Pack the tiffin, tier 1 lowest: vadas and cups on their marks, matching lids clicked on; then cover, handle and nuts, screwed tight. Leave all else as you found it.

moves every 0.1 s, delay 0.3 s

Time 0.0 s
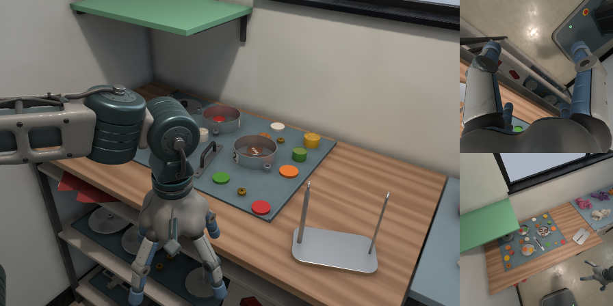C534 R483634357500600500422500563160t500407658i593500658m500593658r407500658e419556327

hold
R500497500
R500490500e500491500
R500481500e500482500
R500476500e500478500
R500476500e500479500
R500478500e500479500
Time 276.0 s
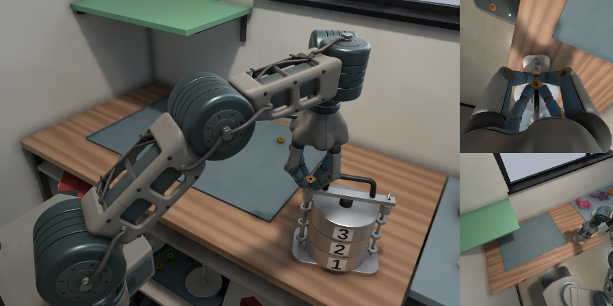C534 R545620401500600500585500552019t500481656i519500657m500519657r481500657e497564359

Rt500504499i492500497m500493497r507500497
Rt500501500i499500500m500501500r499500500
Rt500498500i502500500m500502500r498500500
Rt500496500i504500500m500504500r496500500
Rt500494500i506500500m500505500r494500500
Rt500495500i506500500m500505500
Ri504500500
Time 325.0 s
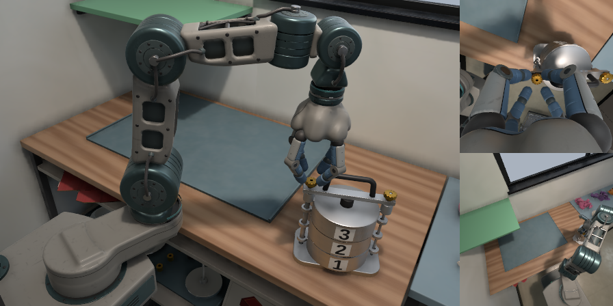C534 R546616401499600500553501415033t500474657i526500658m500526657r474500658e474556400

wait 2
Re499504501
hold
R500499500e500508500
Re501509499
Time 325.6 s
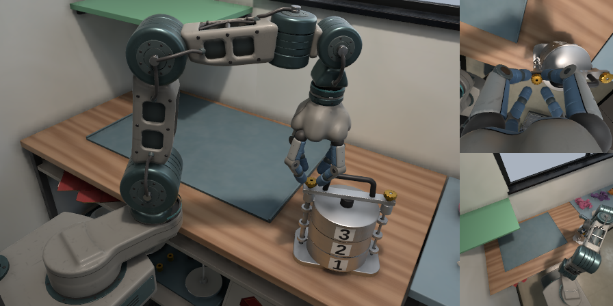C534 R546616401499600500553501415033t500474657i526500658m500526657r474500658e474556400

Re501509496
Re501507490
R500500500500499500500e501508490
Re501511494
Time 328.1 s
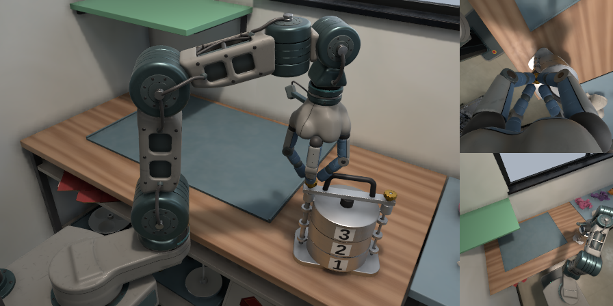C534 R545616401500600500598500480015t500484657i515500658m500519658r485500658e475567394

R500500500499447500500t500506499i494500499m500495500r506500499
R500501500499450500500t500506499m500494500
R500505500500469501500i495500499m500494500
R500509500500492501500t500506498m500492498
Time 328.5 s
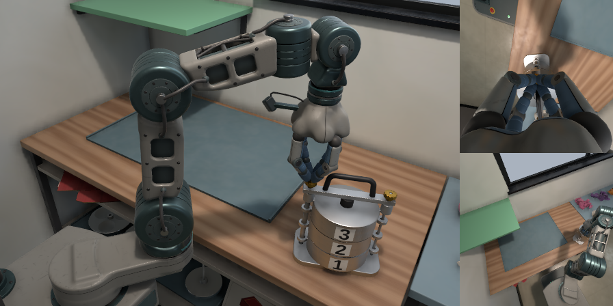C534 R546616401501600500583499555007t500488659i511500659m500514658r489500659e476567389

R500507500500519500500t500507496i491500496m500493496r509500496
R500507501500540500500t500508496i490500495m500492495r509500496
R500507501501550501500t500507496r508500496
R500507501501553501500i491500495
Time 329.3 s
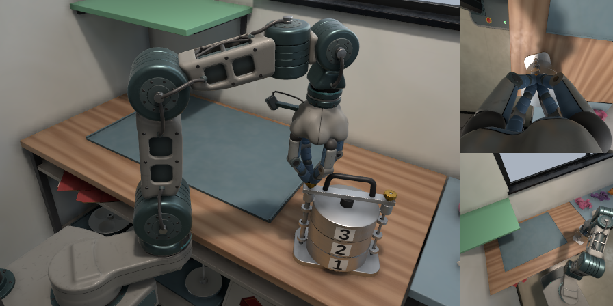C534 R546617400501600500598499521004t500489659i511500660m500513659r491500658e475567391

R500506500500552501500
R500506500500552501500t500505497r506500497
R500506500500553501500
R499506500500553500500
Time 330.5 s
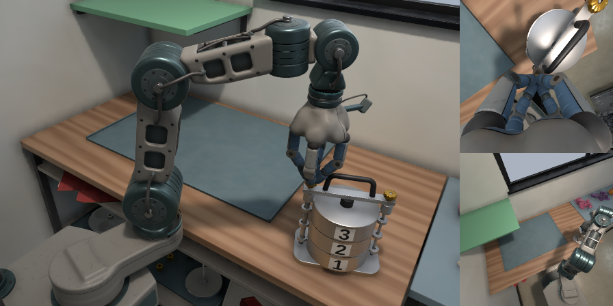C534 R546617401501600500453500412005t500488658i511500659m500512659r490500657e475567401

R498505500500532501500t500515492i475500485m500478487r520500487
Rt500526483i461500470m500464473r535500473
Rt500532477i454500460m500457463r542500463
R498505501500501501500i456500461r540500465
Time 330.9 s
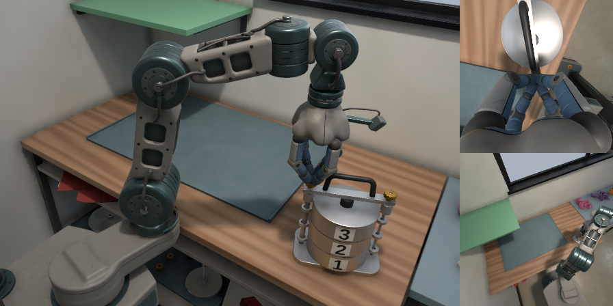C534 R546618400501600500407501463005t500488658i511500659m500512658r490500657e475568403

R498504502
R498500502t500533477r539500466
R498496502500497501500
R498495501500478500500
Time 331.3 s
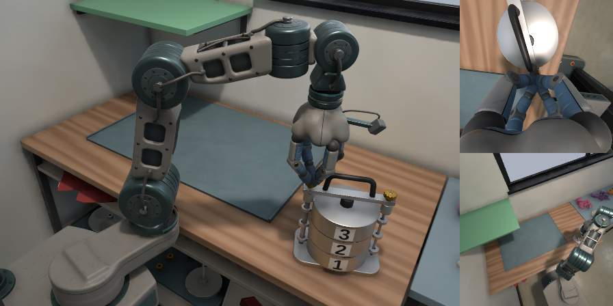C534 R546618400501600500406501467004t500488658i509500658m500512658r494500656e475568403

R498495501500458500500r540500465
R498495500500448500500t500534477m500456463
R499497500500446500500t500532478i458500463m500458464
R500501500500446500500i457500462
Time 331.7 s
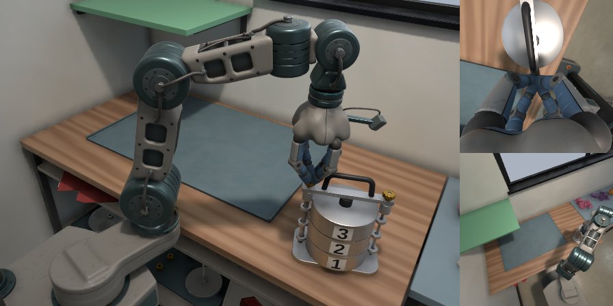C534 R546617401500600500415500447004t500489658i508500658m500512658r494500656e475568403

R500501500500446501500t500532477
R500500500500445500500
R501500500500445500500
R500500500500446500500
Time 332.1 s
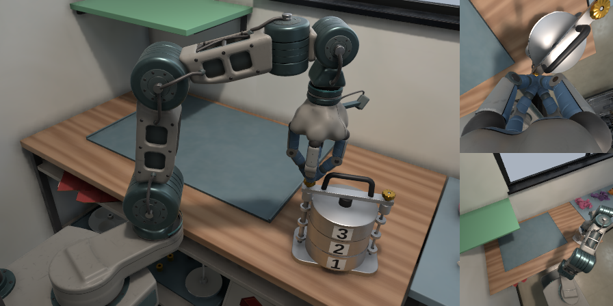C534 R545616401501600500478500402002t500490658i508500658m500511658r494500656e475567401

R500500500500446501500t500530479i460500465m500460467r538500468
R500500499500446501500t500524484i467500474m500467475r531500476
R500500499500446500500t500519489i475500482m500475483r523500484
R500500500500446500500t500512493i483500489m500484490r515500491
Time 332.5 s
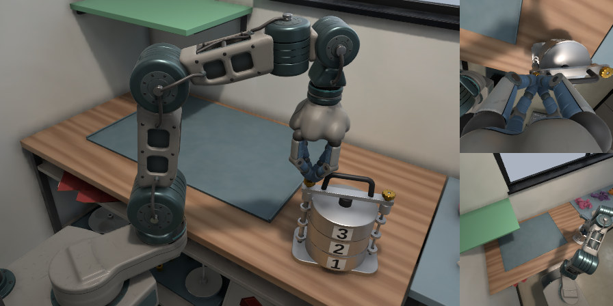C534 R546616401501600500555500417002t500490658i508500658m500511658r494500656e475567398

R500500501500445500500t500506497i493500495m500493496r506500497
R500500500500445500500t500504498i495500497m500496497r503500498
R500500500500446500500
R500500500500446500500
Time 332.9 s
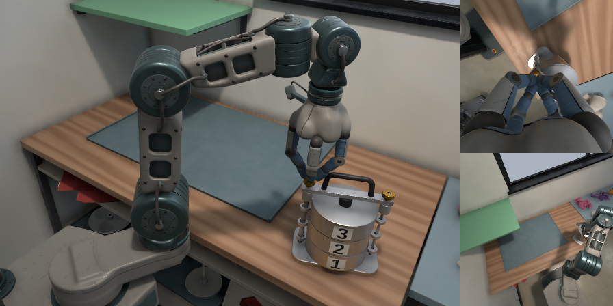C534 R546616401500600500598500482004t500489658i509500658m500512658r493500657e475567394

R500500500500445500500
R500500500500445500500t500505498r504500498
R500500500500446500500
R500500500499446500500t500504498i495500497
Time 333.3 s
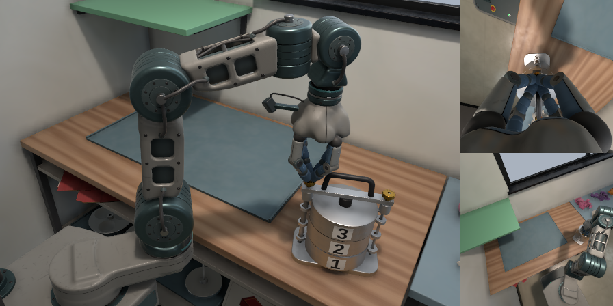C534 R546616401501600500587500550007t500488659i510500658m500513658r492500657e476567390

R500500500499446500500r503500498
R500500500500446500500
R500500500500446501500
R500500500500446500500
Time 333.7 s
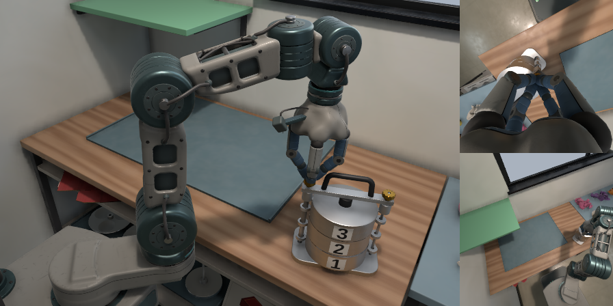C534 R546616400501600499514500599007t500488659i510500658m500513658r492500657e477567385

R500500500500446500500
R500500500500446500500t500504498r503500498
R500501500500449500500m500495498
R500505500500468500500t500503498
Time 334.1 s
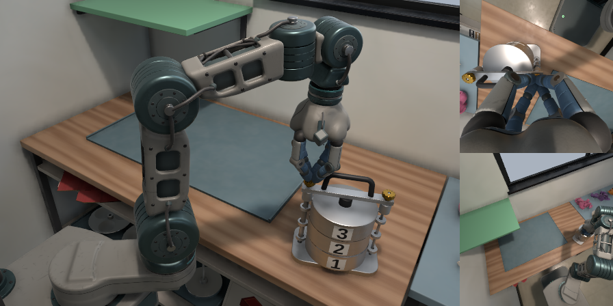C534 R546616401500600500438500579007t500488659i510500658m500513658r491500657e478567380

R499509500500492500500
R500507500500521500500t500503498m500495497
R500505500500543500500t500509495i487500492m500488493r510500494
R501504500500554500500t500521487i471500480m500471481r526500482
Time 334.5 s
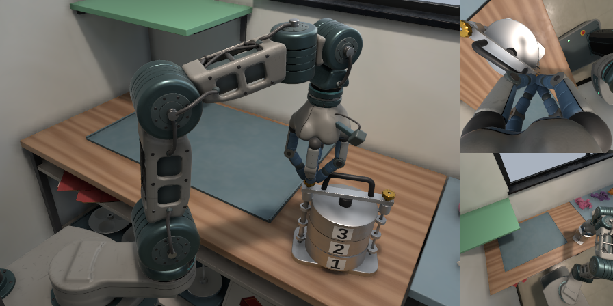C534 R546618401500600500405500532007t500487658i510500658m500513658r491500656e479567377

R501504500500557500500t500530479i459500465m500459466r539500468
R502504500500557500500t500531478i458500463m500457464r539500466
R503504500500557500500r539500467
R503504499500557500500t500531479i458500464m500457465
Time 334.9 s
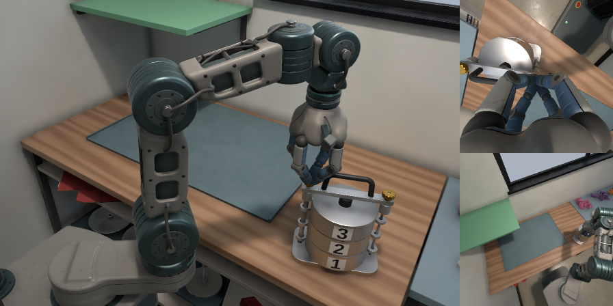C534 R545618401500600500440500580004t500489657i509500657m500512657r493500655e478567379

R503504499500557500500t500532479
R503504498500557500500
R503504498500557500500t500532478i457500463m500457464r539500466
R503504497499558500500
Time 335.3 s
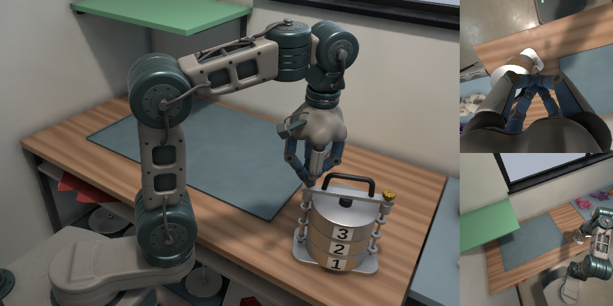C534 R545618401500600500517500598004t500489657i508500657m500512657r495500655e476567384

R503504498499558500500
R502504498500557500500t500533478m500456464r540500466
R501504499500557500500
R501504498500557500500t500533477
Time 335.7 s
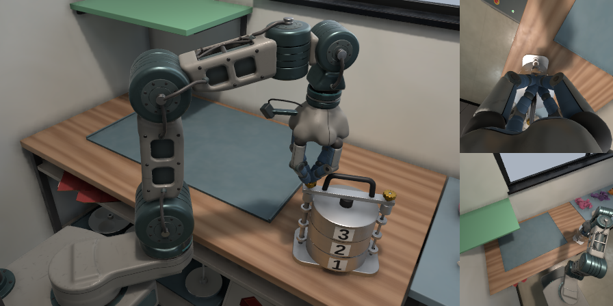C534 R545618401500600500584500554004t500489658i508500658m500512658r495500656e476567389

R500504498500557500500r540500465
R500504498500557500500
R499504498500557501500
R499504498499557501500
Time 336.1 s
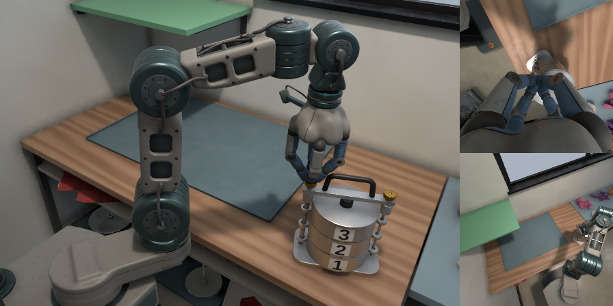C534 R546618401500600501597500476004t500489658i508500658m500512658r495500656e475567393

R498504499499557501500
R498504499500557500500
R497504499500557500500
R497504500500557501500
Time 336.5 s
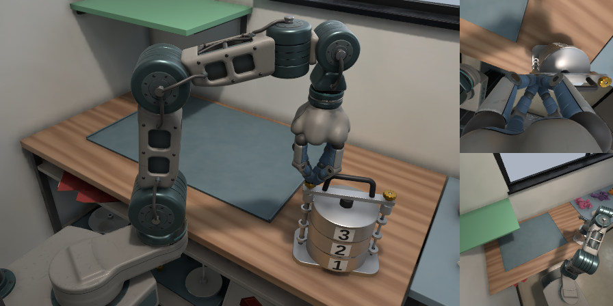C534 R546618401501600500557500418004t500489658i508500658m500512658r495500656e475567397

R497504501500556501500
R497504501500556501500
R497504502500557501500
R498504502500557501500
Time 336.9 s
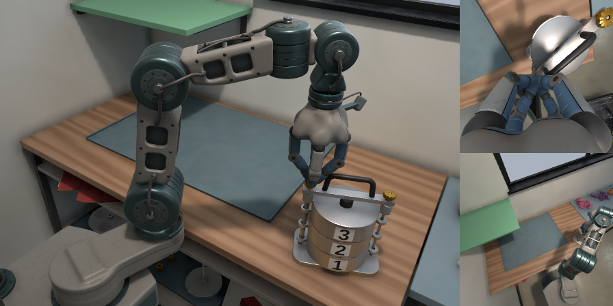C534 R546618400501600500469500405004t500489658i508500658m500512658r495500656e475567400

R498504502500552501500
R499504502500534500500
R499504503
hold
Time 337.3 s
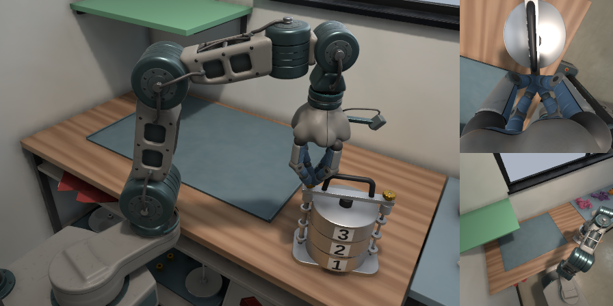C534 R546618400501600500410500457004t500489658i508500658m500512658r495500656e475567402

hold
R499499502
R499495502500497501500
R499495502500478500500
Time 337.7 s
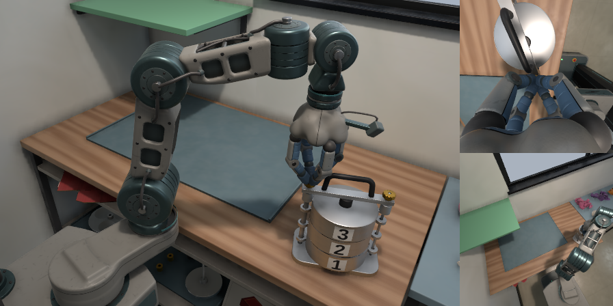C534 R546618400501600499403501476004t500489658i508500658m500512658r495500656e475568403

R499495501501457500500
R500499500500447500500t500530480i460500467m500460468r537500469
R501501499500444500500t500533477i457500462m500457463r540500464
R500500499500444500500
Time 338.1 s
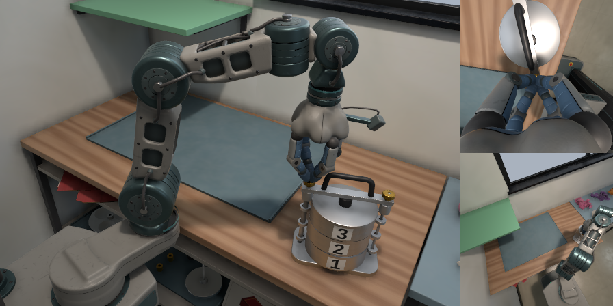C534 R546617401500600499407500463003t500489658i508500658m500511658r494500656e475568403

R500500500500444500500
R500500500500444500500
R500500500500444501500
R500500500500444501500t500528481i463500470m500463471r535500472
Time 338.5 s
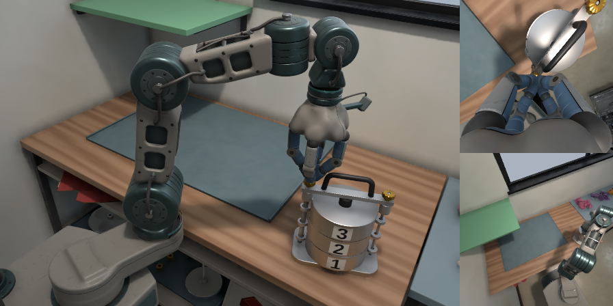C534 R546616400501600500472500404002t500490658i508500658m500511658r494500656e475567401

R500501501500444500500t500522486i471500478m500471479r527500480
R500500501500444500500t500516491i479500486m500479487r519500488
R500500500500445500500t500510495i488500493m500488493r510500494
R500500499500445500500t500505498i495500497m500496497r503500498
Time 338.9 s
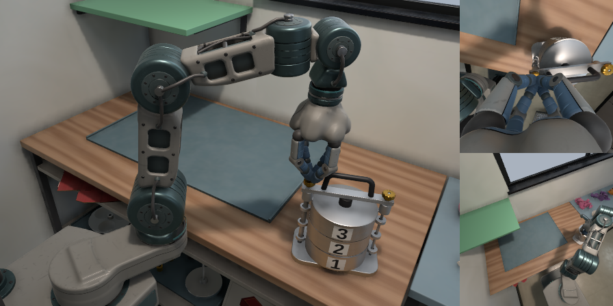C534 R546616400500600500543500410003t500489658i508500658m500511658r494500656e475567397

R500500500500444500500t500505497r503500498
R500500500500444500500
R500500500500444500500t500505497
R500500500500444500500
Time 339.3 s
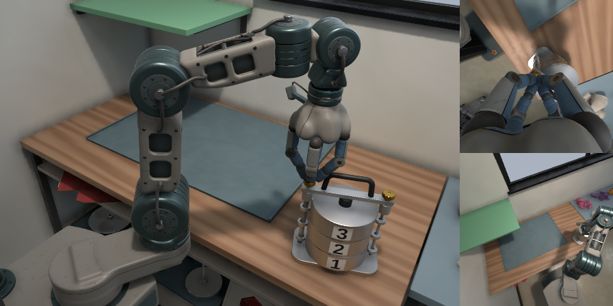C534 R546617400500600500595500469006t500488659i509500658m500513659r493500657e475567394

R500500500500444500500r503500498
R500500500500445500500
R500500500499445500500
R500500500499444500500
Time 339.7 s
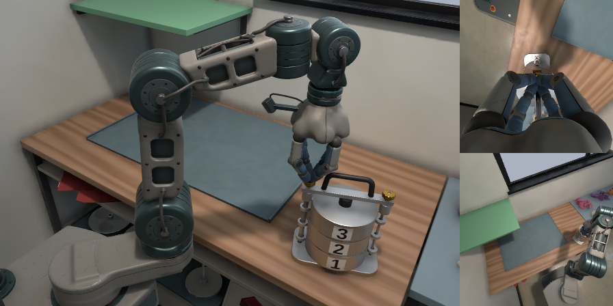C534 R546617401501600500581499559007t500487659i509500658m500514658r493500657e475567389

R500500500500444501500
R500500500500444501500t500504498r503500498
R500500500500444500500m500495497
R500500500500445500500i495500497
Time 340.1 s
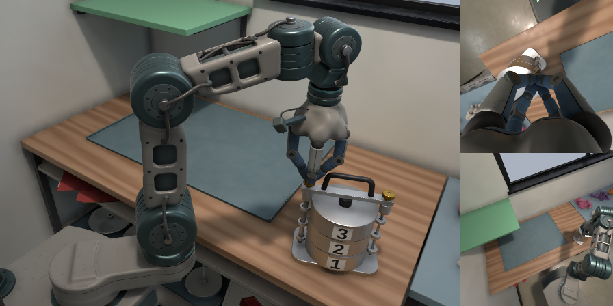C534 R546617400500600500512500599007t500487659i509500658m500514658r492500657e477567384

R500500500500445500500
R500500500500444500500
R500501500500448500500
R500505500500467500500
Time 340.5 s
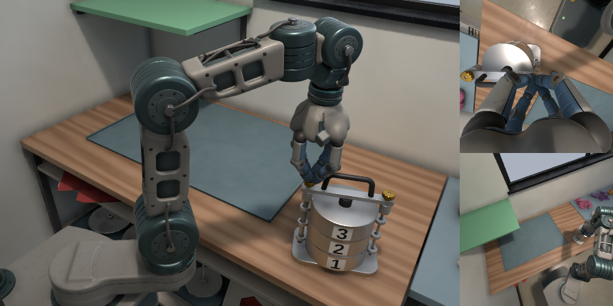C534 R546617400500600500436500577008t500487659i509500658m500514658r492500656e478567380

R500509500501492500500
R500507500501521500500r502500498
R500504500500543500500t500509495i487500493m500487494r510500495
R500504501500554500500t500521487i471500480m500471481r526500482
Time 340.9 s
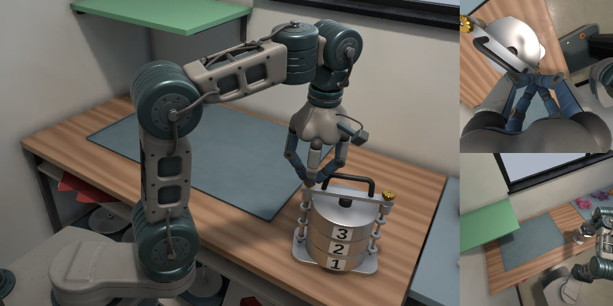C534 R546618400500600500404500527008t500487659i509500658m500514658r492500656e479567376

R501504501500557500500t500531478i459500465m500458466r538500468
R502504501500557500500t500531478i458500463m500457464r539500466
R503504500499557500500t500531478i458500463e499502509
R503504499499557500500t500498500i501500500m500502500r499500502
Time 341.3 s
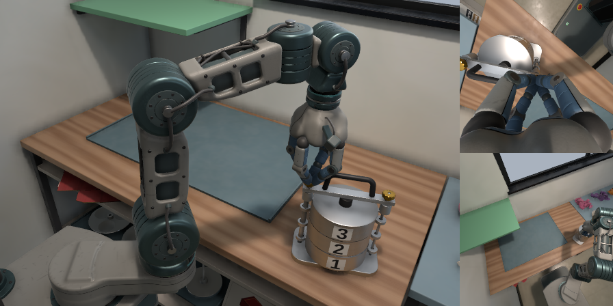C534 R545618400500600500429500570006t500488658i509500658m500513657r493500655e478567378

R503504499500557500500t500509495i485500491m500486492r509500494
R502504499501557500500t500520487i470500478m500470479r525500481
R502504500500557500500t500530478i459500463m500459465r536500467
R502504499500557500500t500529479i459500464r536500468
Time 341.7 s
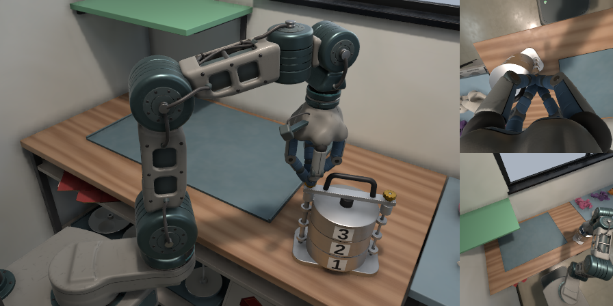C534 R545618401500600500512500599007t500487658i509500658m500513657r494500656e477567383

R502503498500558500500m500460466r535500469
R502503497500558500500m500459466
R501503497499557500500
R501503498499557500500
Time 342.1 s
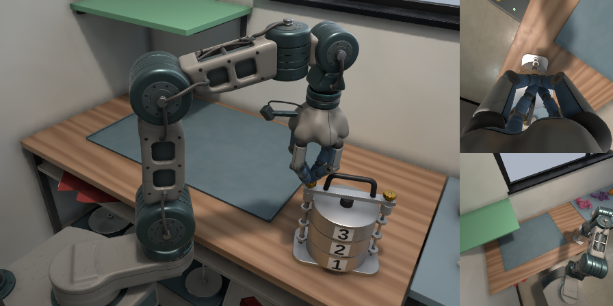C534 R545618401500600501581499559004t500489657i508500657m500512657r495500654e476567388

R501503498500557500500
R500503498500557500500
R499503498500557501500
R499503498500557501500
